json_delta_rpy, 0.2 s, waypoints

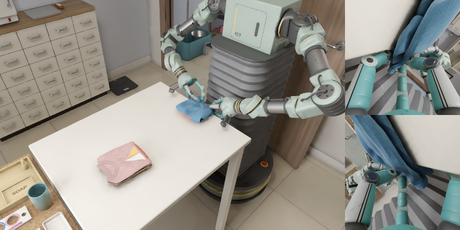R 336 -48 861, 5 86 -50, -88 -20 -43, 43, tips 0 -12 147, 55 32 147, -11 6 147. L 335 34 861, 4 -87 -50, 88 -21 44, 3, tips 0 5 144, 14 -8 147, -6 -5 144. Base. Camera 1125 642 1642, -51 -57 -65, -75 67 0

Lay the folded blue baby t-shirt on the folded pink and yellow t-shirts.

{"right": {"position": {"x": 0.0, "y": 0.1, "z": 0.1}, "grip": 0.22, "thumb": {"thumb_x": 0.0, "thumb_y": -0.4, "thumb_z": -0.1}, "index": {"index_x": -16.0, "index_y": -9.0, "index_z": 1.0}, "middle": {"middle_x": 0.2, "middle_y": -0.8, "middle_z": 0.1}}, "left": {"position": {"x": -0.1, "y": -0.2, "z": 0.0}, "rotation": {"roll": -0.1, "pitch": 0.0, "yaw": 0.0}, "grip": 0.00, "thumb": {"thumb_x": 0.0, "thumb_y": -7.4, "thumb_z": -4.3}, "index": {"index_x": -13.0, "index_y": 7.7, "index_z": -6.9}, "middle": {"middle_x": 7.7, "middle_y": 5.7, "middle_z": -5.2}}, "base": {"forward": 0.1, "left": 0.0, "turn_left": 0.0}}
